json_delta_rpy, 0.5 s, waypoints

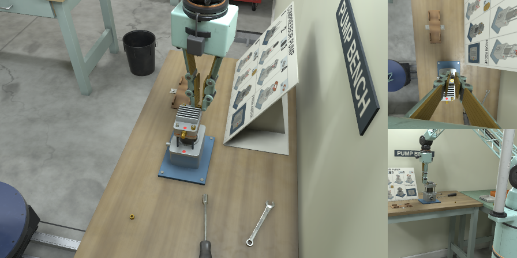R 933 216 187, 0 0 -100, 99 -15 0, 15. Base. Camera 1027 -374 725, -12 67 -74, 98 20 2

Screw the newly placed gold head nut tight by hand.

{"arm": {"position": {"x": -4.9, "y": -0.1, "z": 0.3}, "rotation": {"roll": -0.1, "pitch": -0.1, "yaw": 28.7}, "grip": 0.05}}
